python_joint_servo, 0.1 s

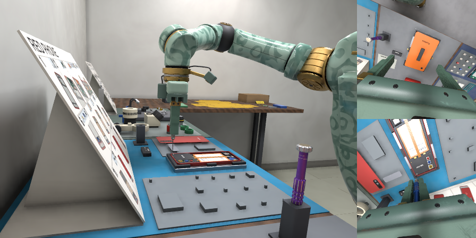R joints 140 52 -126 101 -100 92 -148, 559 -307 83, 0 0 -100, 32 95 0, 13. L joints 138 44 -95 97 159 -128 101, 535 224 234, 0 0 -100, 0 100 0, 110. Torso joints 142. Base. Camera 807 268 221, -40 -90 -18, -91 40 5
right.servo_j([2.451, 0.903, -2.193, 1.759, -1.749, 1.602, -2.574])
right.gripper.move(0.013)
left.servo_j([2.414, 0.766, -1.658, 1.697, 2.774, -2.240, 1.761])
left.gripper.move(0.110)
torso.move(0.142)
base.move(0.000, 0.000, 0.000)

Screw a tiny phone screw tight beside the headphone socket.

right.servo_j([2.460, 0.902, -2.191, 1.758, -1.747, 1.613, -2.579])
right.gripper.move(0.000)
